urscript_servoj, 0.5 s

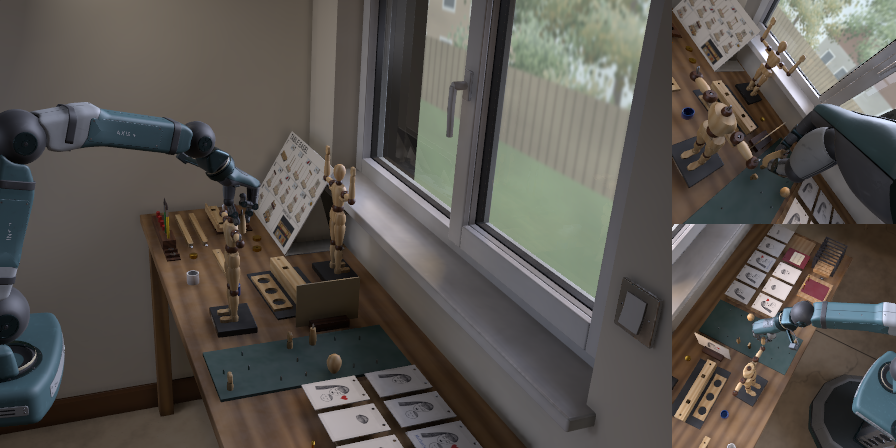R joints -25 7 99 37 0, 546 246 332, 1 0 -100, 90 43 1, 4, tips 16 33 125, 16 58 126, 7 45 62. Torso joints 560. Base. Camera 380 -1376 1004, 21 90 -39, 98 -21 4
servoj([-0.4398, 0.1150, 1.7234, 0.6441, -0.0040])
rq_move(244)
set_thumb([0.016, 0.033, 0.125])
set_index([0.016, 0.058, 0.126])
set_middle([0.007, 0.045, 0.062])
set_torso([0.560])
set_base([0.000, 0.000, 0.0000])

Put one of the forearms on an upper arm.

servoj([-0.4575, 0.1159, 1.7158, 0.6507, 0.0001])
rq_move(255)
set_thumb([0.017, 0.044, 0.121])
set_index([0.018, 0.047, 0.123])
set_base([0.000, 0.000, 0.0003])
